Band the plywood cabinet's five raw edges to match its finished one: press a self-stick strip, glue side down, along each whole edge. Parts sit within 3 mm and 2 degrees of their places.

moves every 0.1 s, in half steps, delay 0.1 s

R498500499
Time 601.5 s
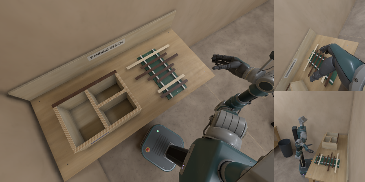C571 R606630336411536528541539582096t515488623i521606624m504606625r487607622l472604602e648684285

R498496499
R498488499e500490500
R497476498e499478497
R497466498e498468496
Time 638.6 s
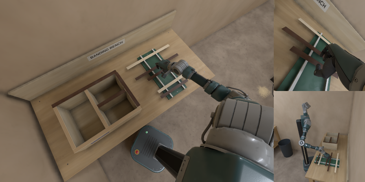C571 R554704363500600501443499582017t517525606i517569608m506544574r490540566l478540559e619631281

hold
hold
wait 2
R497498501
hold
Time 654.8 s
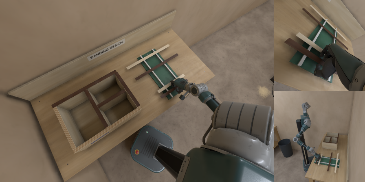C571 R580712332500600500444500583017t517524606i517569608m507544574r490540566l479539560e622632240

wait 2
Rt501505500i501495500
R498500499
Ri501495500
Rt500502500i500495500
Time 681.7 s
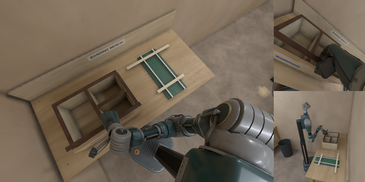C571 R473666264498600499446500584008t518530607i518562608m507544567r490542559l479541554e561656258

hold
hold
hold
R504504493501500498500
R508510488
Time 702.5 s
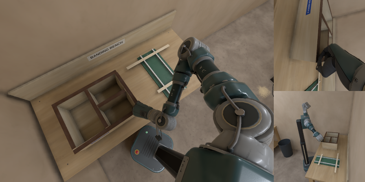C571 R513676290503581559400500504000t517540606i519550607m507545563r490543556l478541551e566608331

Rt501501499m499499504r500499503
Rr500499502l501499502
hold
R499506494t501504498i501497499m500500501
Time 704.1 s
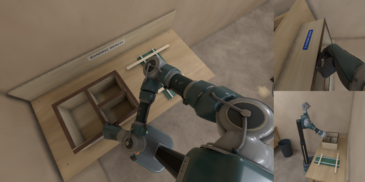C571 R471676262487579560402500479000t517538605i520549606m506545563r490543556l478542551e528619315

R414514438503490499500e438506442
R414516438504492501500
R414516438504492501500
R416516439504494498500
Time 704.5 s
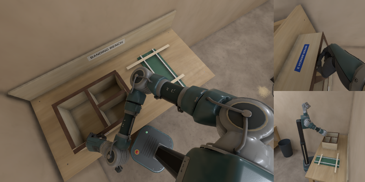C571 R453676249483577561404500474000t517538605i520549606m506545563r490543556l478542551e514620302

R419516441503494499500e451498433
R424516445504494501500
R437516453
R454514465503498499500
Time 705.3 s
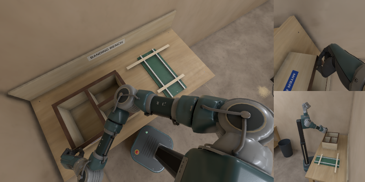C571 R429675234481576562405501469000t517540606i520550607m506545563r490543556l478542551e500619282

R482508531
R493512510
R501514498
R501516498
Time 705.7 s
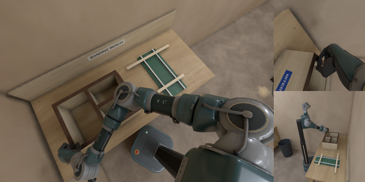C571 R426675240481576563404501471000t517540606i520550607m506545563r490543556l478542551e500617284

hold
R503516499
hold
hold
R494516513499502497500
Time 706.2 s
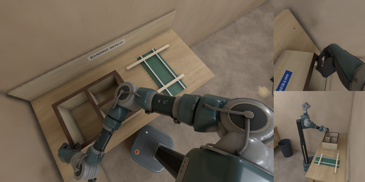C571 R426676240481576562404500471000t517540606i520550606m506545563r490543556l478542551e500617284

R486518529
R470518552502506497500
R458518570502508497500
R450518582504510498500e498486518
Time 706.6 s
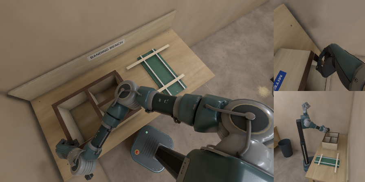C571 R423676244482576562404500472000t517540605i520550606m506545563r490543556l478542551e500617286

R449518587504510498500e496486514
R448518588504508498500e498488511
R448520588503508499500e498490506
R448520588503508499500
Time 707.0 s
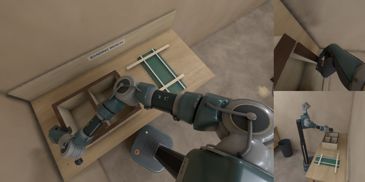C571 R410675262486576564402501478000t517540605i520550606m506545563r490543556l478542551e499613289

R450520589504508498500
R452520586504508498500
R456522577501506498500
R465522563501506498500
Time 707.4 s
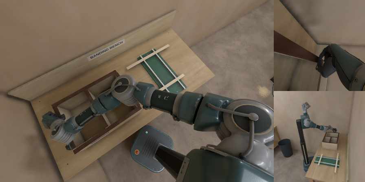C571 R400675278489575565401501483000t517540605i520550606m506545563r490543556l478542551e497610288

R476522551
R489522534
R499522519
hold
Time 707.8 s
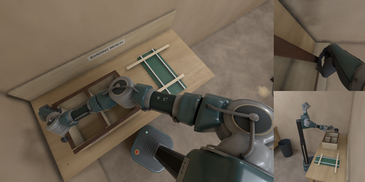C571 R395675285490576565401500484000t517539605i520550606m506545563r490543556l478542551e495609286

hold
R507498512
R512474511t500499501i499503501m500500502r500499501l501499501e503482528
R522444503t499487502i498516502m500498506r500499504l501498505e508470546
R541422489t498479501i497524501m500497508r500496507l500499505e515468558
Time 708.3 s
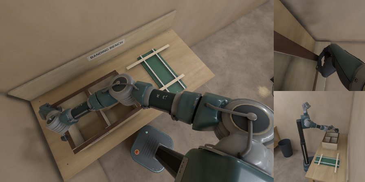C571 R396673287491576565401502485000t517540606i519551607m506545563r490543556l478542551e496608289

R562420483t498481501i497522500m500499508r500498507l500499504e523470563
R572426483t499487501m500500506r500499505
R575436485t499495499r500500502l500500502
R573450484t501498499r500500502
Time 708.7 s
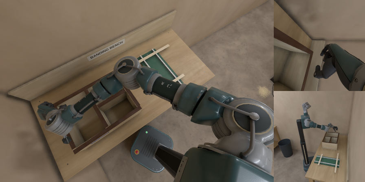C571 R407657285491575565401501485025t515519607i516575608m506543572r490540564l478540557e501601303

R565462486l500500502
R552472487
R530484491
hold
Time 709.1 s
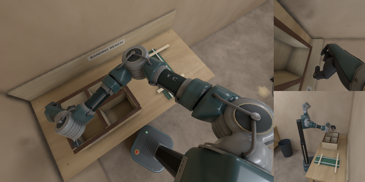C571 R421648282491575565401501485028t516517607i516577607m506543574r490540566l478540559e507599311

Rl501499501
hold
hold
hold
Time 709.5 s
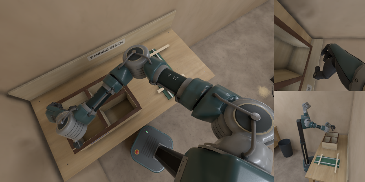C571 R422648282491575565401501485028t516517607i516577607m506543574r490540566l479539559e508599311

R501498496
hold
hold
hold
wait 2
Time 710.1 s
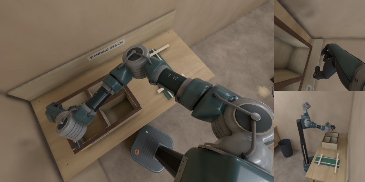C571 R422647282491575565401501485028t516517607i516577607m506543574r490540566l479539560e508599311

hold
hold
hold
hold
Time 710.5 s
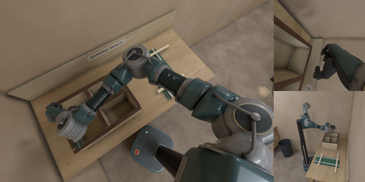C571 R422647282491575565401501485028t516517607i516577607m506543574r490540566l479539560e508599311

done
